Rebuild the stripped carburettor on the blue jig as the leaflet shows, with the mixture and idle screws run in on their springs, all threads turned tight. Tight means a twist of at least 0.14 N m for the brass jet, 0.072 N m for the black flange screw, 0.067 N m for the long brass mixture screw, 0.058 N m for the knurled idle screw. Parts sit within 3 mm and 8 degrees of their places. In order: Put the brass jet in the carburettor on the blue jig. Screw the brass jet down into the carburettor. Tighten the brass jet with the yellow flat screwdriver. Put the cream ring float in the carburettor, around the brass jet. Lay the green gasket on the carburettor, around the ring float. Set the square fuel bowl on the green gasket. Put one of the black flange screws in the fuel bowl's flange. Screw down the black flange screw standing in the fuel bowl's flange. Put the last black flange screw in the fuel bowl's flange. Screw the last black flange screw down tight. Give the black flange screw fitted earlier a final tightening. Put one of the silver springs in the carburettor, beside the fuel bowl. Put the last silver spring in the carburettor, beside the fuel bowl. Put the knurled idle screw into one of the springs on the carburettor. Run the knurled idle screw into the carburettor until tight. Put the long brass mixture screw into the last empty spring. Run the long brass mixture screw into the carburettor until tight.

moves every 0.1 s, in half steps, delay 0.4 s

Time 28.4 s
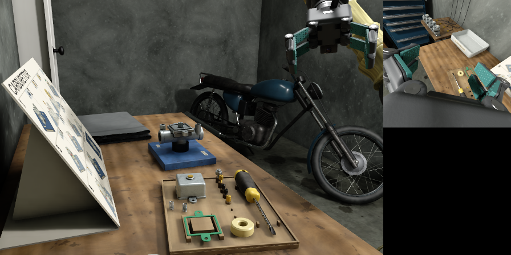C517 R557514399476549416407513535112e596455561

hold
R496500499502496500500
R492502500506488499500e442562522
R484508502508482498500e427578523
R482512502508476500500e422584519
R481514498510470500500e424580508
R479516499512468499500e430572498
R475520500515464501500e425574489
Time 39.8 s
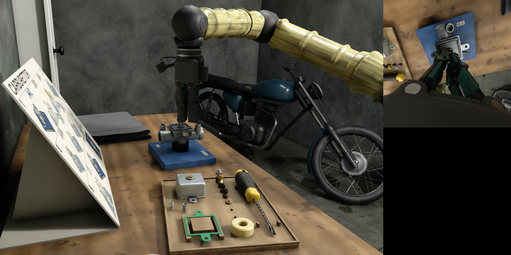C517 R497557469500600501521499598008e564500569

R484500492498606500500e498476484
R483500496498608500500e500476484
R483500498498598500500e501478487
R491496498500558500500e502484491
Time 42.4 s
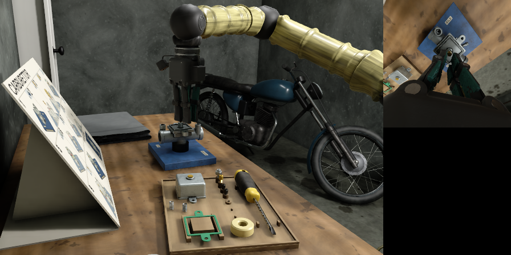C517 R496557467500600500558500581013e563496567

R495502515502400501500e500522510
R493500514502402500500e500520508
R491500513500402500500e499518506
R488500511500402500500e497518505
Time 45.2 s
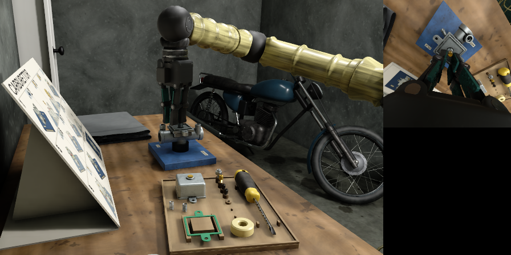C517 R488558466500600500571500430013e554517566

R502498518500608500500
R504498518500606500500
R508498517500604498500
R511498514500602498500e513492511
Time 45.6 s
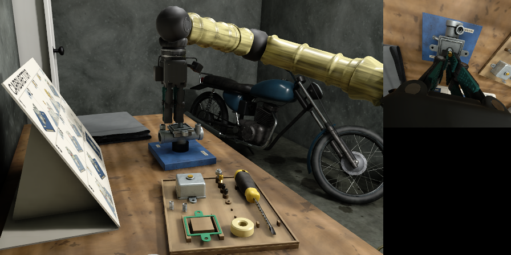C517 R487558469500600499525499403008e556515567

R513498513500602498500
R516498508500602498500
R518498506500602500500
R519498502500602498500e512488507
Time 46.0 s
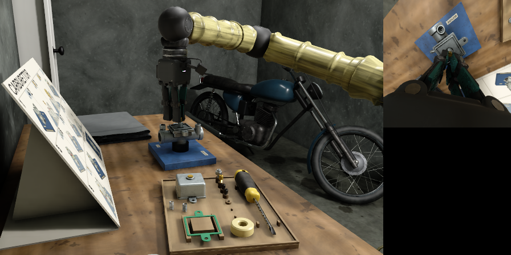C517 R488558473500600500440500420008e559513570

R518498500498600499500e510492506
R518498496500598498500e507492504
R517498494500598498500
R516498490498598500500
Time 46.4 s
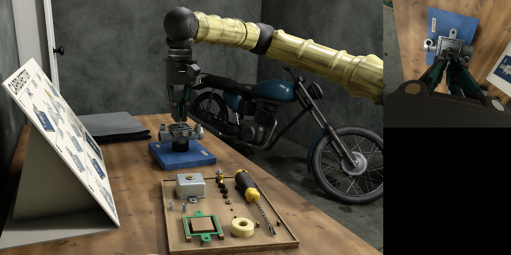C517 R491558475499600500403499474008e562510572

R513498487498598500500
R511498485498598499500
R508498484498600499500e498484490
R506498482498598500500e498486492
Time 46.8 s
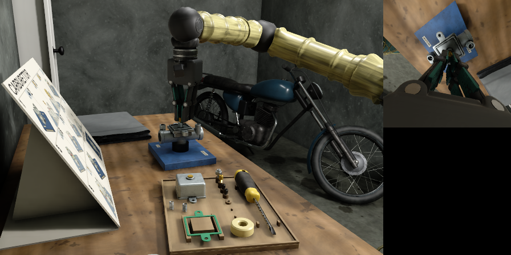C517 R495558474500600501417500555008e564508573

R502498483498598500500e497482488
R498498482498600499500e497478486
R496498482498602499500e494478483
R492498483498602500500e497478486
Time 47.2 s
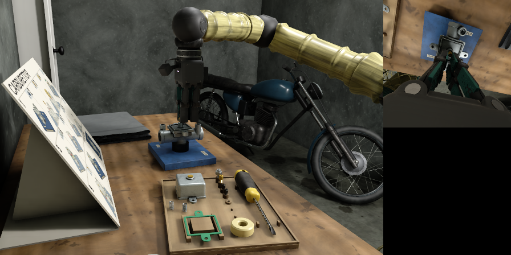C517 R497558472500600501467500594008e564503571

R490498486500602500500e496478484
R487498487500604500500e496476482
R485498489500606500500e498474484
R484498494498606500500e501474485
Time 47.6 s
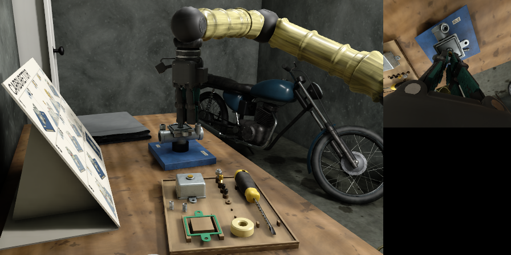C517 R496558467501600500549500587008e563499568

R483498498500608502500e501474485
R484498500500594502510e501478487
R492498500500554500505
hold
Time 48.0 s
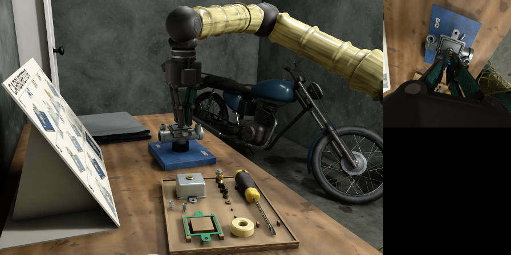C517 R493558465501600500596499527008e562494564

hold
R502498500500486502500
R510498500500446502500
R518500500500410500500
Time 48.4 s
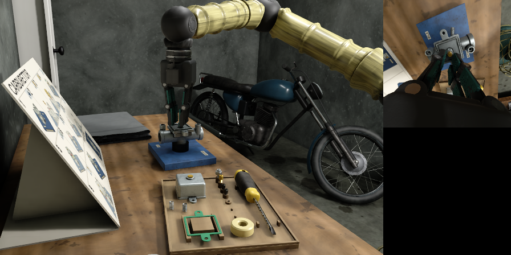C517 R491558465501600500596499473016e562490562

R519500502502394500500e500526516
R517502504502392501500e498532517
R514500509500394500500e502528518
R513500511500398500500e504524518
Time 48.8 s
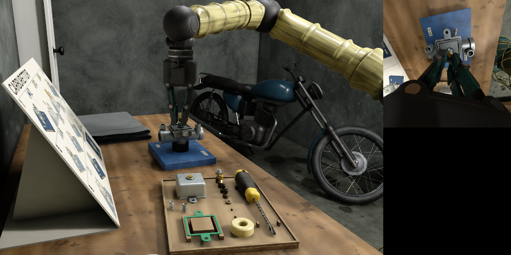C517 R492557465500600500600500499013e563490563

R511500514500398500500e504524518
R510500514502396500500e504524516
R506500515502398500500e504524516
R500500516500400502500e506522515
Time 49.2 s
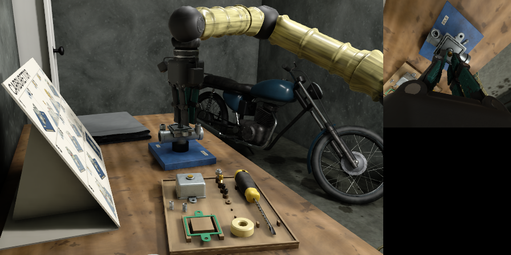C517 R495558466500600500577500564013e563496566

R498498517500400502500e503522512
R495500515502400500500
R493500514502402500500
R491500513500404500500
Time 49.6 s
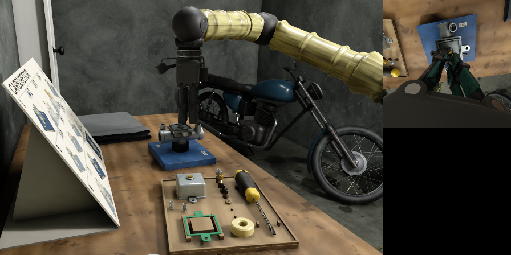C517 R497558470500600500501500600013e564501570

R488498511500402500500e497520505
R485498508502402501500e492520500
R484502504502400501500e491516498
R484500500500400500500e491514496
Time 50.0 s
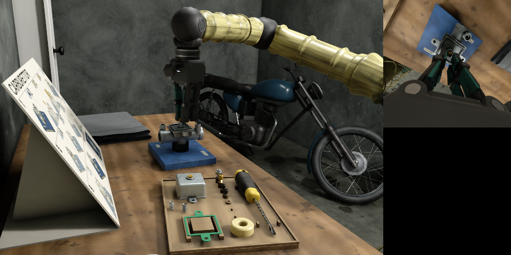C517 R496558473500600500433500574013e564505572

R483498498500400500500e488514495
R483498496502398500500e486512491
R484500492502398501500e485510489
R487500487500398502500e487512491
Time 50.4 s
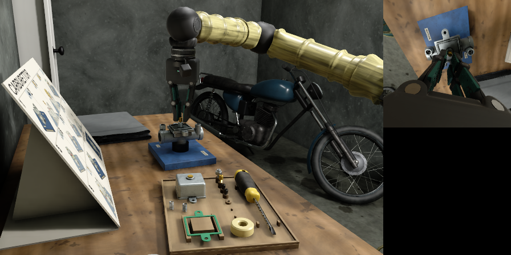C517 R493558475500600500400500509013e563509573

R489500486500398500500e487512491
R492500485502398500500e485512489
R494500483502398501500e485510487
R497498480500396502500e487510489
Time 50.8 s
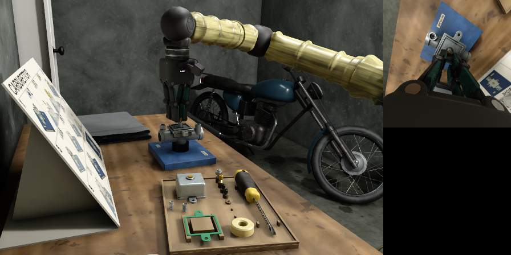C517 R489558474500600500422500438013e560512571

R500498482500394500500e487510489
R504500483500394500500e490510492
R508500482500392502500e490512492
R509500486500410502500
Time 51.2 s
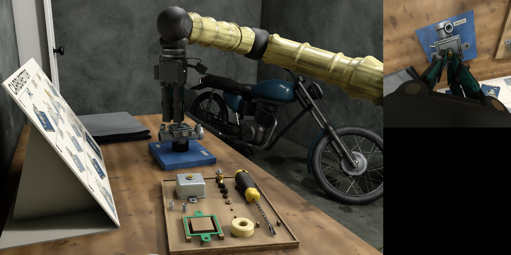C517 R487558471500600500488500401013e557514568

R506500492502452500500
hold
R500498498500498500500
hold
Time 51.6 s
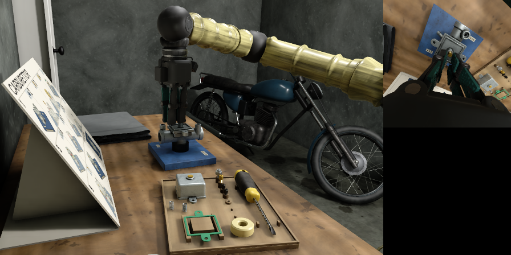C517 R488558467500600499562500421013e555517567

hold
R497500505500546500487
R493500512500590500500
R494500518500606500500e511492510
R496500519498608500500e511496510
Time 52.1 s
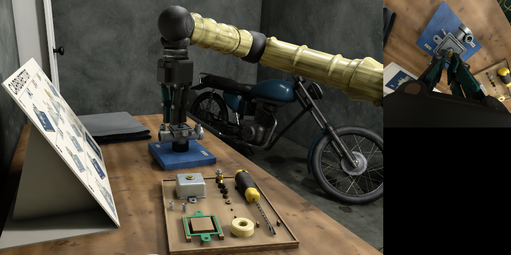C517 R488558466500600500572500430013e554517566

R500500518498608500500e513492511
R504500518500604500500e513490511
R508500517500604498500
R510500514500602498500
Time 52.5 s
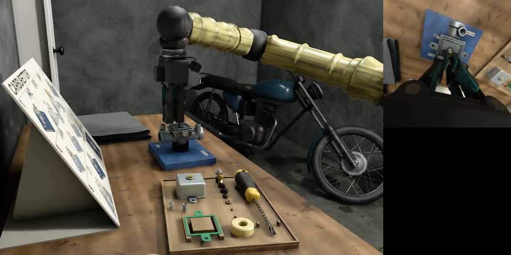C517 R487558469500600500527500404008e555516567

R513500513500602498500
R515500511500602498500e515490511
R516500508500602498500e513492509
R517500504500602498500e512488507
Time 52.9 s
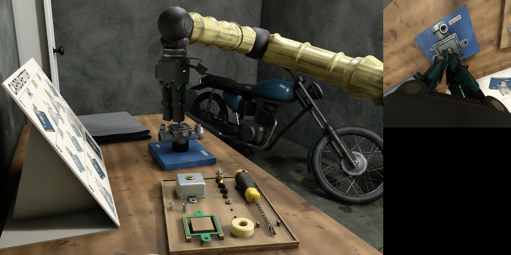C517 R488558472500600499450499414008e559514570

R518498500500600498500e509486504
R518498498500598498500e509488504
R517498494500598498500e506486501
R517498492500598498500e506482499
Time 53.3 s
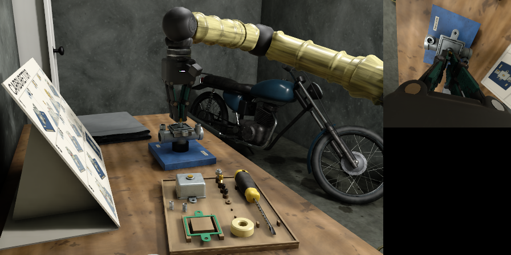C517 R491558475500600500404499473008e562511572

R514498489500598498500e503482497
R511498487500598498500e501484494
R508498484498600500500e500482492
R506498482498598500500e500480492
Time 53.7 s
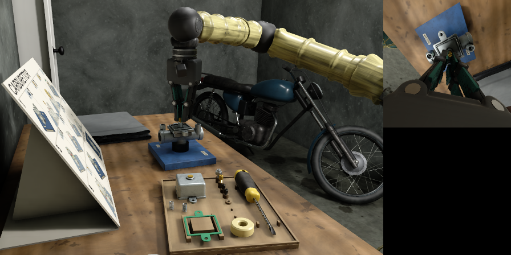C517 R494558474500600500411500546008e564508573

R504498483498598499500e497480488
R500498482498600499500e494480485
R498498482498602500500e494478483
R494498483500602500500e496476484
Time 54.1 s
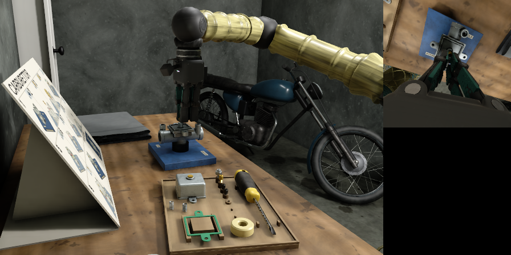C517 R497558472500600500465499594008e564504572

R490498486498604500500e496476482
R487498487498606500500e496476484
R485498489498606500500e496476482
R484498494500606500500e498476484
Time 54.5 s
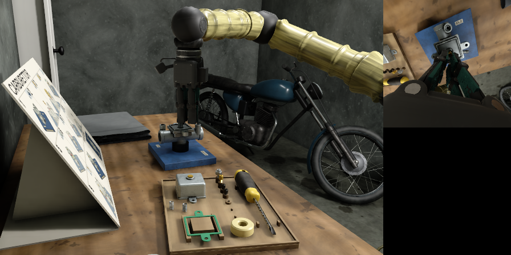C517 R497558468500600500538500592008e563499569

R483498498500608500500e501476485
R484498500500598500510e501476487
R490498500500558500505
R498498500500520502500
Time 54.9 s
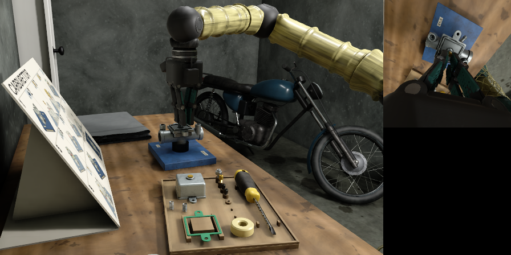C517 R494558465500600500593500538008e562494565

hold
R502500500500490500500
R508500498500450500500
R516500498500410500500
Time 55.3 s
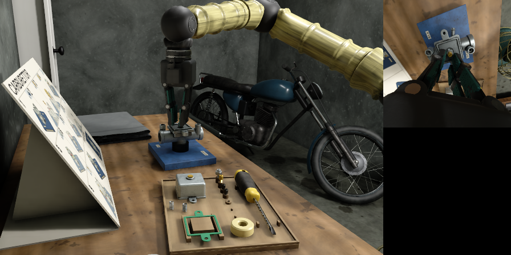C517 R491558465501600500597499474014e562490562

R519500502500396502500e500528516
R517500504502394501500e500530518
R516500508502392500500e502528516
R515500511502396500500e504524518
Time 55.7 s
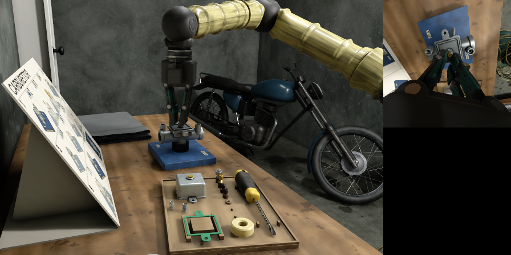C517 R491558465500600500598500480013e562490563

R511500514500398500500e507524519
R508500515500398500500e507524519
R506500515502398500500e504524516
R502498516502398500500e503522514
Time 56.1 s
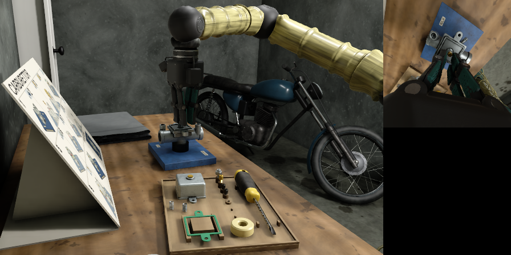C517 R495558466500600500578500563013e562496566

R499500515500400500500e505518513
R495500515500402500500e503520512
R493498514500402502500e500520508
R491500513502402501500e500520508
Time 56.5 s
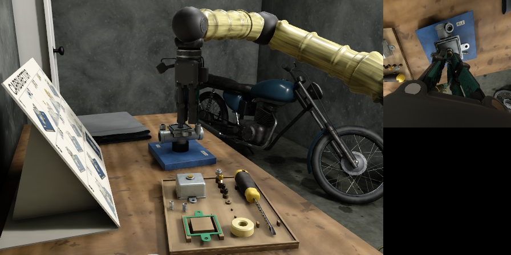C517 R497558470500600500512500599013e564501570

R488500511502402500500e497518503
R485500508502402500500e494516499
R484500504500402500500e491514496
R484498502500400500500e491512496
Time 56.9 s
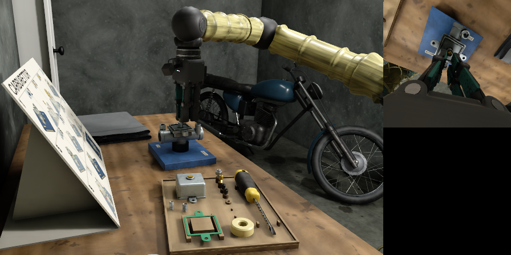C517 R496558473500600500442500581013e564506573

R484500500500400502500e488516495
R483500496502398501500
R484500492502398501500
R487498487500398500500
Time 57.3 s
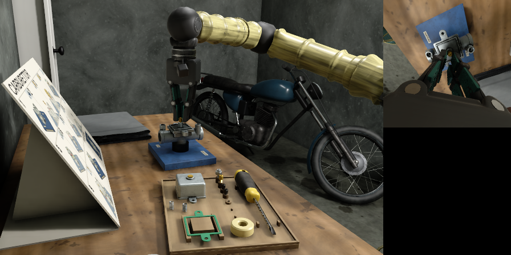C517 R493558475500600500402500521013e563509573

R489498486500398500500e485514489
R490500486500396502500e485516489
R494502483502396501500e485512487
R498500482502398501500e485510487
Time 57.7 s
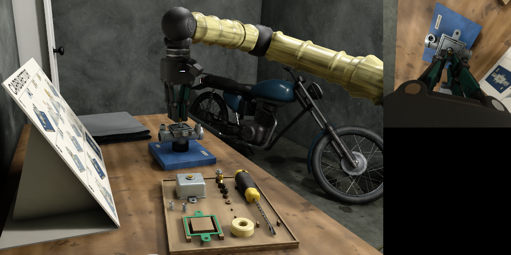C517 R489558474500600500415500447013e560512571

R499498480500394500500e487510491
R504500481500394500500e487510489
R508500482502392501500e490512492
R509498486502404501500
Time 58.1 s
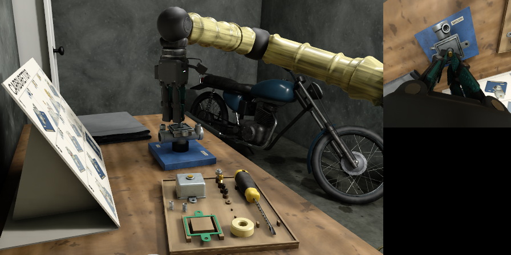C517 R487558472500600500467500406013e557515569

R506500492500446500500
hold
hold
R500498498500500500500
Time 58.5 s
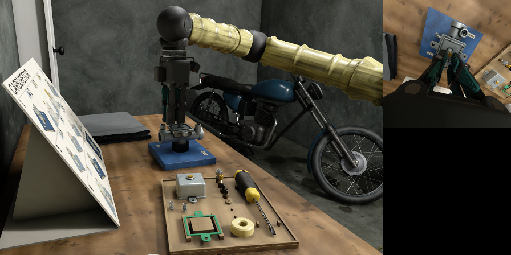C517 R487558468500600500544500410013e555517566

hold
hold
R497500505500546500487
R493498512500590498500
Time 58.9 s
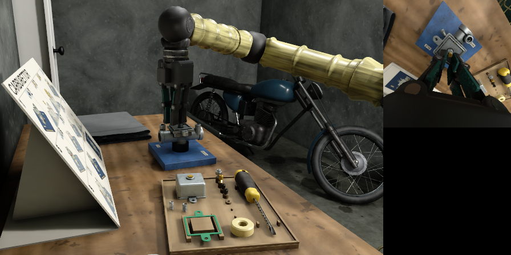C517 R488558466500600500571500430013e554518566

R494498516500606498500e508492506
R496498517500608500500e510490508
R500498518500606500500e513488509
R504498518500604500500e513492511
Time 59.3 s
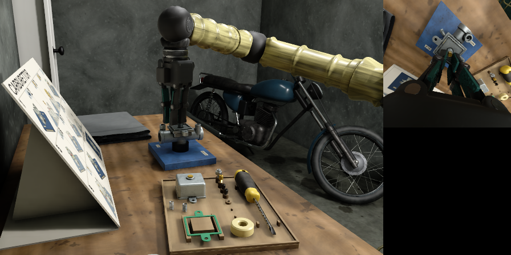C517 R488558466500600500569500427013e554517566

R508498517500604500500
R510498514500602498500
R513498511500604498500
R514498509500602498500e515488511
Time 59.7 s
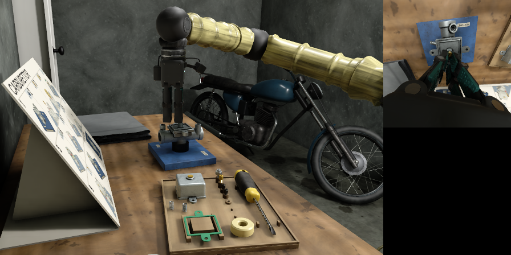C517 R487558471500600499487499401008e557515568

R516498506500602498500e513494511
R517498504500600498500
R518496500500600500500
R518496496500600500500
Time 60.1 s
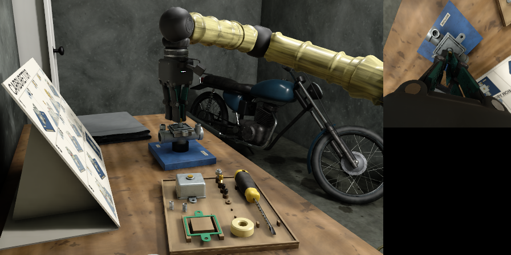C517 R488558474500600500427500431008e560512571

R517496494498600499500e507490502
R516496490498598499500
R514496489498598499500
R511496485498598500500
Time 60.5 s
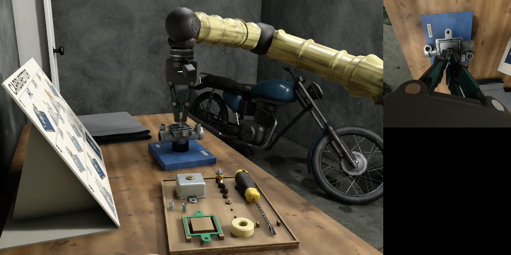C517 R492558475499600500400499510008e563509573

R508496484498600500500e500482492
R506496482498598500500e498484490
R502496483498600500500e497482488
R500496482498600500500e497478486
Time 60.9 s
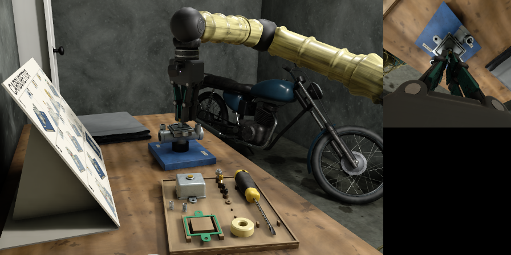C517 R496558473500600500433500574008e564506572

R496496482498600500500e494478485
R492496483498602500500e494478483
R490496484498602500500e496476484
R487496487498604500500e498474482
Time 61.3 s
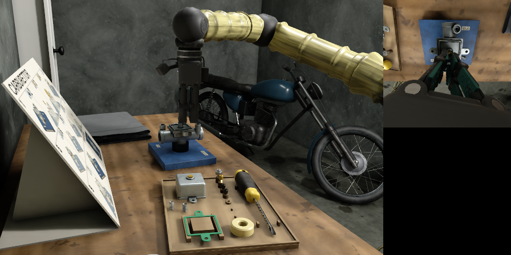C517 R497558470500600501502499600008e564502570

R485496489498606500500e498474482
R484496494500606502500e498476484
R483496496500608500500e498474484
R484496500500596500510e501476485
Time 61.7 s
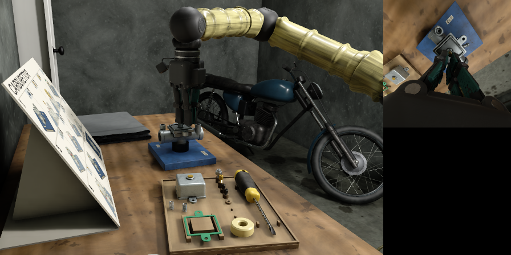C517 R495558466501600500571499571008e562497567

R492496500500558502505e502486491
R498498499
hold
R502500500500488500500
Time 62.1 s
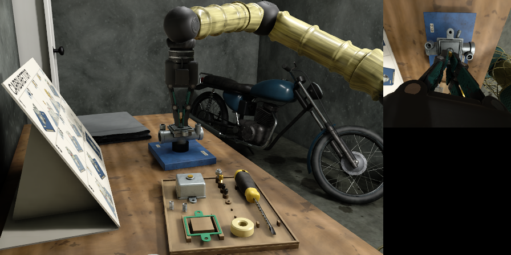C517 R492558465501600500600499498008e562492563

R510500498500450500500
R516500498502412500500
R519500502502396501500e500526516
R518500506500392500500e501530520
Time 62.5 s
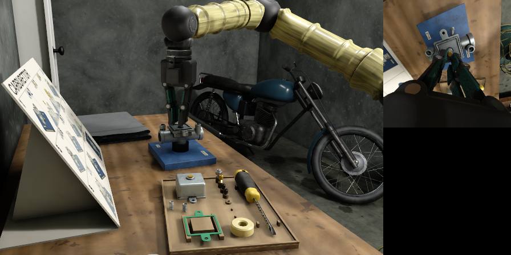C517 R490558465500600500596500472013e562490562

R517500510500394500500e502528518
R513500511502396500500e504524518
R511500512502396500500e507522519
R510500514500398500500e507524519
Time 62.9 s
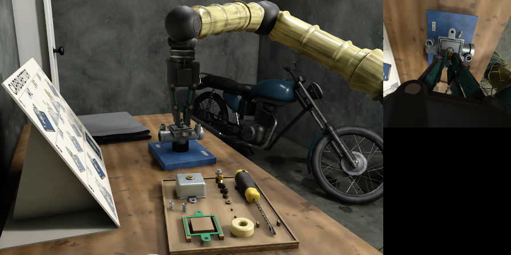C517 R493558465500600500596500527013e562493564

R506500517500398500500e507526519
R500500516500400502500e506522515
R497500515502400501500e503520512
R497500515502400500500e500522510
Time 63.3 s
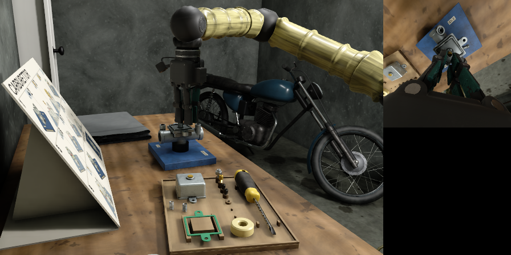C517 R496558467500600500549500587013e563499568

R493498514502402500500
R489500513500402500500
R488498509500402500500
R487500507502402500500e494518501
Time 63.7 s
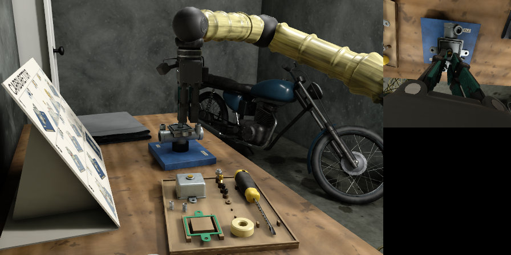C517 R497558471499600500475500597013e564504571

R485500506502402501500e492520500
R484500502500402502500e491516498
R484500500500400500500e488516495
R483500496502398500500
